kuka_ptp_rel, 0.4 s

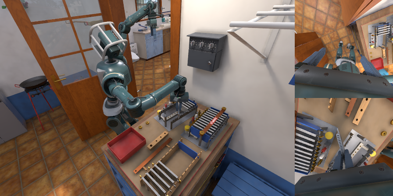R joints 94 71 -83 97 -87 100 -46, 445 -402 1083, 0 0 -100, -95 31 0, 8. L joints 160 9 -135 55 -23 115 -148, 396 131 1448, 0 0 -100, 0 -100 0, 110. Torso joints 451. Base. Camera 193 -1086 1683, 7 82 -57, 99 -14 -9

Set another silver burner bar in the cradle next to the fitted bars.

R: PTP_REL {A1 2.21, A2 -12.26, A3 -2.52, A4 -2.74, A5 1.17, A6 -0.86, A7 -21.67}
R: GRIP(0.0)
L: PTP_REL {A1 -0.07, A2 -0.19, A3 0.02, A4 -0.58, A5 0.01, A6 0.39, A7 -0.11}
SET_torso({t1 -1.7})
